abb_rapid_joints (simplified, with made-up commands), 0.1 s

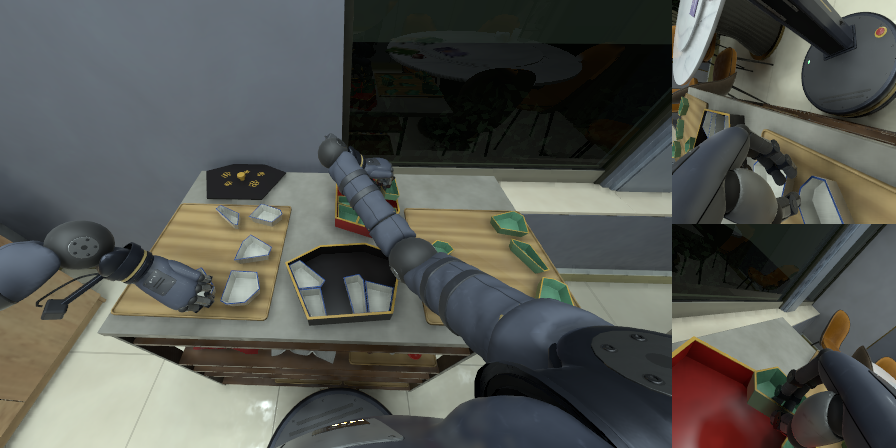R joints 50 3 -21 62 -38 -113 83, 642 -306 884, 1 -29 -96, 4 -96 29, 0, tips 15 40 124, 23 53 125, 6 54 125, -10 42 56, -22 41 51. L joints 82 64 -97 115 107 -61 -104, 431 207 871, 41 -12 -90, 71 66 24, 13, tips 16 -33 124, 24 -61 125, 7 -61 125, -10 -40 66, -22 -40 60. Torso joints 661. Base. Head -16 49. Camera 125 -21 1370, 63 -18 -75, -27 -96 0
T_ROB_R: MoveAbsJ [49.6,3.4,-21.3,62.3,-38.3,-113.2,83.4], v10, fine, tool0;
T_ROB_R: g_MoveTo 0.0;
T_ROB_R: Set_thumb [14.7,39.9,123.8];
T_ROB_R: Set_index [23.0,52.9,125.2];
T_ROB_R: Set_middle [6.0,53.6,124.8];
T_ROB_R: Set_ring [-10.1,42.4,55.9];
T_ROB_R: Set_little [-21.8,41.4,50.7];
T_ROB_L: MoveAbsJ [82.4,64.4,-96.6,114.9,107.4,-61.3,-104.4], v10, fine, tool0;
T_ROB_L: g_MoveTo 13.3;
T_ROB_L: Set_thumb [15.5,-32.9,123.9];
T_ROB_L: Set_index [23.8,-61.0,125.1];
T_ROB_L: Set_middle [6.6,-61.4,125.0];
T_ROB_L: Set_ring [-9.9,-40.2,65.7];
T_ROB_L: Set_little [-21.6,-39.5,59.8];
Set_torso [661.2];
Set_base [0.0,0.0,0.0];
Set_head [-15.5,48.9];

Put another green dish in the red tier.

T_ROB_R: MoveAbsJ [49.7,2.4,-22.2,58.4,-39.8,-111.8,86.7], v200, fine, tool0;
T_ROB_R: Set_thumb [16.1,51.9,119.7];
T_ROB_R: Set_index [22.1,46.3,123.0];
T_ROB_R: Set_middle [6.0,48.0,122.3];
T_ROB_R: Set_ring [-10.6,41.9,56.5];
T_ROB_R: Set_little [-21.4,41.5,50.7];
T_ROB_L: MoveAbsJ [81.5,64.0,-96.9,114.1,106.9,-60.6,-105.0], v50, fine, tool0;
T_ROB_L: g_MoveTo 13.4;
T_ROB_L: Set_thumb [15.5,-33.4,124.0];
T_ROB_L: Set_middle [6.6,-61.5,125.0];
T_ROB_L: Set_ring [-9.9,-40.1,65.1];
T_ROB_L: Set_little [-21.4,-39.5,59.8];
Set_base [0.0,-0.1,0.0];
